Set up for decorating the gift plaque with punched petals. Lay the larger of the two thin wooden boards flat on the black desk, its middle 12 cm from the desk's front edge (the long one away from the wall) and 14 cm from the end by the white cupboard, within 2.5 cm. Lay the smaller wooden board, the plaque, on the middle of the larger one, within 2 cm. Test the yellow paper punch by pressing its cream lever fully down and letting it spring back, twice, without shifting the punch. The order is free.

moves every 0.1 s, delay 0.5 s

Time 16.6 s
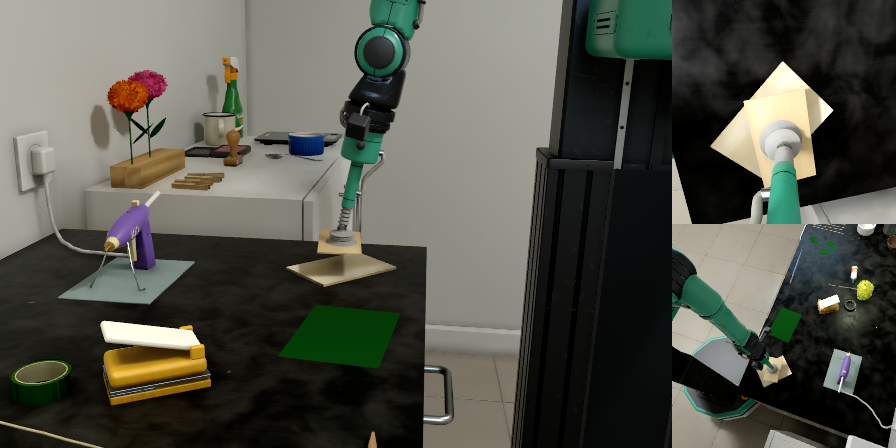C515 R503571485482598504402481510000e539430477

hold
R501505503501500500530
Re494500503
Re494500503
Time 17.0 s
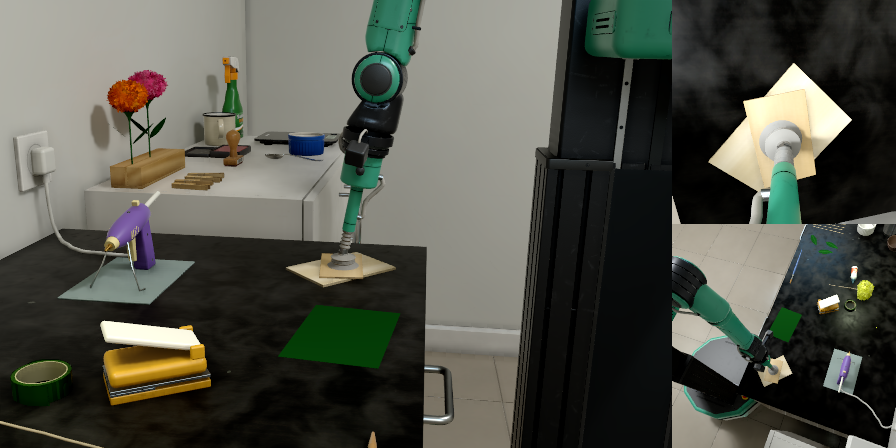C515 R503576485483598503402482510000e537433477

Re494500503
R502504503
Re494501503
R502500502
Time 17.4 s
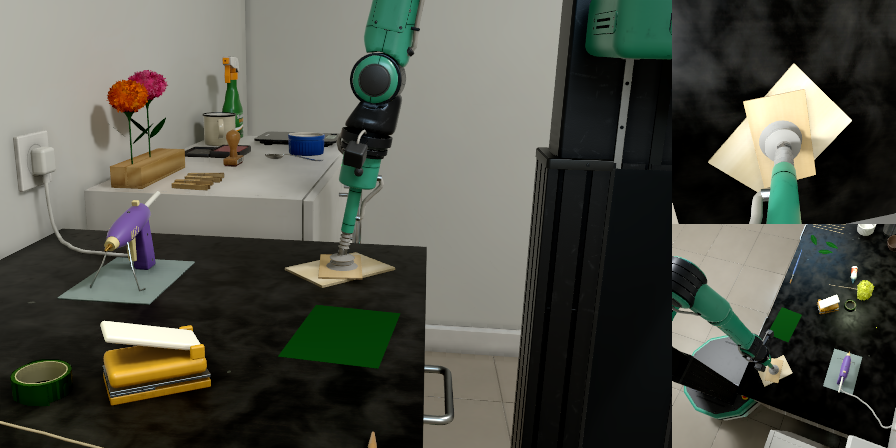C515 R502576484483598503402483509000e537433477

R502488501500500501500
R501475500501500502500
R500463499501500503500
R498456495501499503500
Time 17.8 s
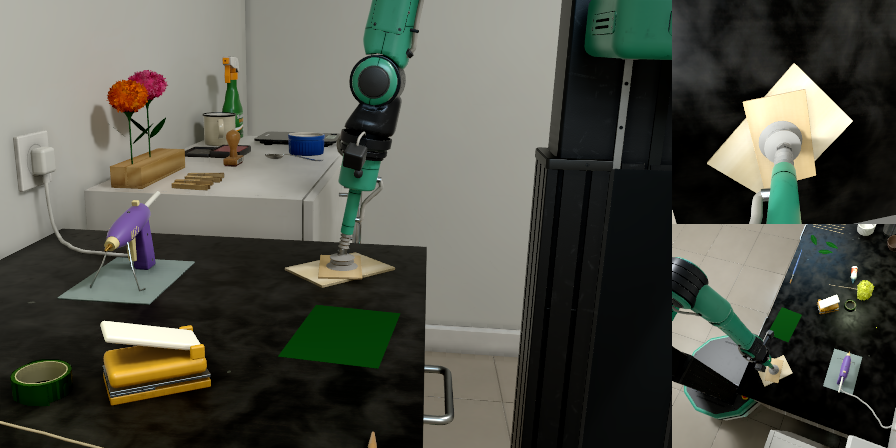C515 R502577485483598503402483509040e537434477

R496453489501497503500
R493455482501495503500
R488460473501493504500
R484468464501491504500
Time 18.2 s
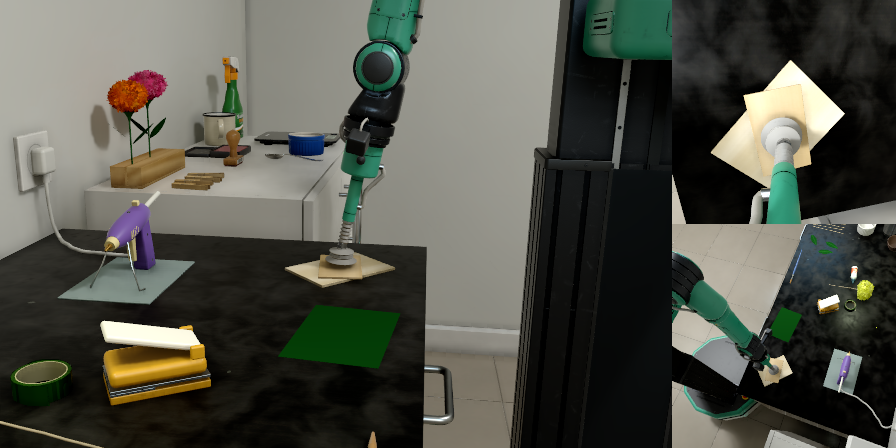C515 R503568485480598504402480509040e540425477

R482478457501489503500
R480487453500488503500
R478494450500488503500
R479498449500488503500
